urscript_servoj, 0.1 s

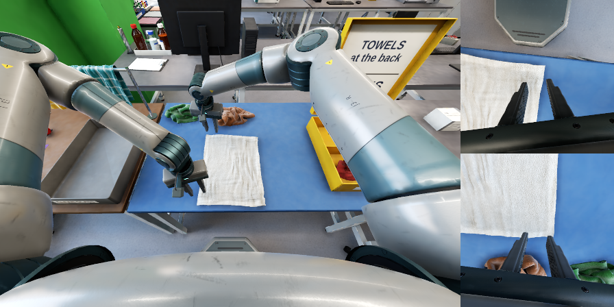R joints 97 -3 -118 75 -87 64 -92, 669 93 104, 19 -4 -98, 16 99 0, 38. L joints 100 30 -127 143 -114 61 -49, 356 129 85, 0 -7 -100, -25 97 -7, 38. Torso joints 740. Base. Head 0 54. Camera 129 2 655, 58 0 -82, 0 -100 0
servoj([1.6982, -0.0589, -2.0574, 1.3070, -1.5180, 1.1211, -1.6115]) # right
rq_move(179) # right
servoj([1.7386, 0.5180, -2.2116, 2.4943, -1.9810, 1.0625, -0.8554]) # left
rq_move(179) # left
set_torso([0.740])
set_base([0.000, 0.000, 0.0000])
set_head([0.0001, 0.9487])

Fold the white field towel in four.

servoj([1.6378, -0.1524, -2.0712, 1.1292, -1.5364, 1.1217, -1.7573]) # right
servoj([1.7066, 0.5031, -2.2249, 2.4960, -2.0265, 1.0672, -0.9743]) # left
set_torso([0.737])
set_base([0.000, 0.000, 0.0001])
